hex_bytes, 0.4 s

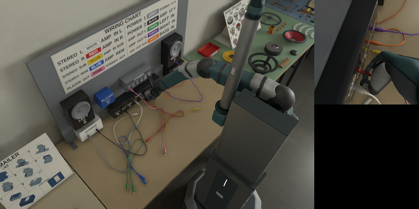R -101 1281 1104, -83 56 -5, 47 75 47, 0, tips 18 35 106, 19 56 108, 7 45 63. Base. Camera 1326, 0 77 64, 100 0 0

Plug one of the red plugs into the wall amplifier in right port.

800800800800800800EBB7EB7448417E78C884F800800800800800800
